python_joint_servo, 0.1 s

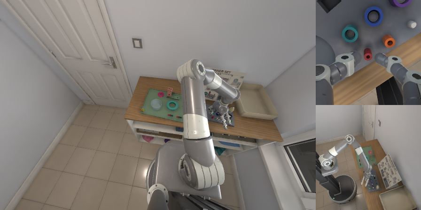R joints -16 63 -59 109 49 62 44, 501 -261 919, -4 -5 -100, -72 -69 6, 21, tips 0 -24 176, 30 123 159, 0 21 178, -30 124 157. Torso joints 867. Base. Camera 11 165 1724, 56 7 -83, 13 -99 0
arm.servo_j([-0.287, 1.096, -1.036, 1.900, 0.862, 1.075, 0.764])
arm.gripper.move(0.021)
arm.move_thumb(0.000, -0.024, 0.176)
arm.move_index(0.030, 0.123, 0.159)
arm.move_middle(0.000, 0.021, 0.178)
arm.move_ring(-0.030, 0.124, 0.157)
torso.move(0.867)
base.move(0.000, 0.000, 0.000)

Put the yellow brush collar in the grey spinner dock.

arm.servo_j([-0.323, 1.059, -1.054, 1.925, 0.832, 1.077, 0.732])
arm.gripper.move(0.030)
arm.move_thumb(0.000, -0.028, 0.176)
arm.move_index(0.030, 0.125, 0.156)
arm.move_middle(0.000, 0.026, 0.178)
